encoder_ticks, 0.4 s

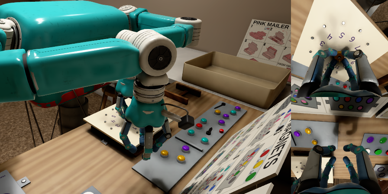R joints 86 50 -63 90 -88 97 14, 516 -193 97, -1 1 -100, -72 -69 0, 31, tips 0 -22 123, 22 0 123, 0 22 123, -22 0 123. L joints 96 16 -73 96 -90 90 -93, 360 -56 56, 0 1 -100, -98 20 0, 20, tips 0 16 123, 17 0 123, 0 -17 123, -17 0 123. Torso joints 310. Base. Camera 735 -515 419, -51 73 -46, 80 60 6
3026,2618,1328,3070,1048,3155,2204,31,0,-22,123,22,0,123,0,22,123,-22,0,123,3146,2234,1220,3136,1029,3077,986,20,0,16,123,17,0,123,0,-17,123,-17,0,123,310,0,0,2048

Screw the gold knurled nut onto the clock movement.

3026,2618,1328,3070,1048,3155,2204,31,0,-22,123,22,0,123,0,23,123,-23,0,124,3145,2234,1220,3135,1031,3076,483,5,0,9,120,7,3,119,-1,-9,120,-7,3,118,310,0,0,2048
